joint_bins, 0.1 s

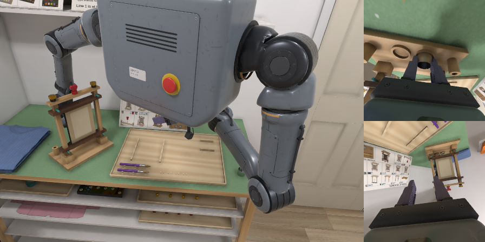R joints -4 13 -55 122 -41 -44 19, 188 189 1088, 5 86 -51, -100 7 1, 46. L joints 7 77 -83 54 -22 47 -15, 97 642 846, -2 -44 -90, 100 -5 0, 34. Torso joints 691. Base. Camera -476 -330 1593, 72 45 -52, 56 -83 5

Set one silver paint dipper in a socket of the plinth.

128 128 128 128 128 128 128 126 128 128 128 128 128 128 128 134 128 128 128 128
